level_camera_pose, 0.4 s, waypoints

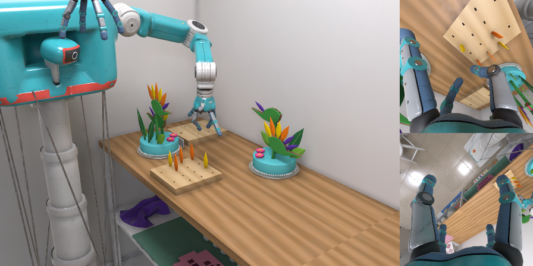R -260 135 1004, 0 100 0, 83 0 56, 126, tips 0 -73 123, 72 0 123, 0 72 123, -72 0 123. L 13 540 1417, -3 99 10, -82 4 -57, 23, tips 0 19 123, 96 0 109, 0 -18 123, -96 0 109. Base. Camera 738, 0 37 93, 100 1 0
R435534501500600500583500556126t500500500i500500500m500500500r500500500 L503635604497599510418504443023t500500500i500500500m500500500r500500500 B500500500

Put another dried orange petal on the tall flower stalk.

L477653597480592534417503444024i499500500
